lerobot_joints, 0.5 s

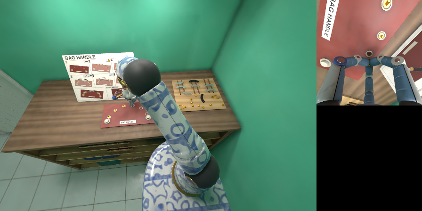R joints -41 43 -15 90 13 50 21, 506 263 45, 0 0 -100, 100 1 0, 2, tips 0 -8 132, 8 4 132, -8 4 132. Torso joints 518. Base. Head -6 56. Camera 11 144 710, 56 -6 -82, -10 -99 0
{"j1.pos": -41.2, "j2.pos": 42.9, "j3.pos": -15.4, "j4.pos": 89.5, "j5.pos": 13.5, "j6.pos": 49.6, "j7.pos": 20.5, "grip.pos": 1, "thumb_x.pos": 0.0, "thumb_y.pos": -8.5, "thumb_z.pos": 131.7, "index_x.pos": 7.8, "index_y.pos": 4.2, "index_z.pos": 131.8, "middle_x.pos": -8.0, "middle_y.pos": 4.4, "middle_z.pos": 132.3, "t1.pos": 517.7, "forward.pos": 0.0, "left.pos": 0.0, "turn_left.pos": 0.0, "pan.pos": -5.8, "tilt.pos": 55.6}

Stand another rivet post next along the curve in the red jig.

{"j1.pos": -41.0, "j2.pos": 44.3, "j3.pos": -14.8, "j4.pos": 89.9, "j5.pos": 14.0, "j6.pos": 47.5, "j7.pos": 20.3, "grip.pos": 0, "thumb_x.pos": 0.0, "thumb_y.pos": -5.3, "thumb_z.pos": 129.5, "index_x.pos": 3.3, "index_y.pos": 1.6, "index_z.pos": 128.4, "middle_x.pos": -3.1, "middle_y.pos": 2.2, "middle_z.pos": 129.2, "t1.pos": 517.7, "forward.pos": 0.0, "left.pos": 0.0, "turn_left.pos": 0.0, "pan.pos": -5.8, "tilt.pos": 55.6}
